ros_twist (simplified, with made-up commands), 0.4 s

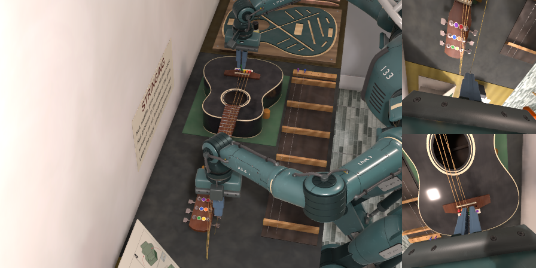R 546 -323 828, 1 0 -100, 100 -2 1, 5. L 490 338 854, -2 8 -100, -100 -7 1, 0. Base. Camera 284 1339 2086, 17 -71 -69, -98 -22 -2

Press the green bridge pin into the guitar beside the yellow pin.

right_twist: {linear: {x: 0.002, y: -0.001, z: -0.019}, angular: {x: 0.00, y: 0.00, z: 0.00}}
right_gripper: {position: 0.000}
left_twist: {linear: {x: 0.000, y: 0.000, z: -0.002}, angular: {x: 0.00, y: 0.00, z: 0.00}}
left_gripper: {position: 0.000}
cmd_vel: {linear: {x: 0.000, y: 0.000}, angular: {z: 0.000}}
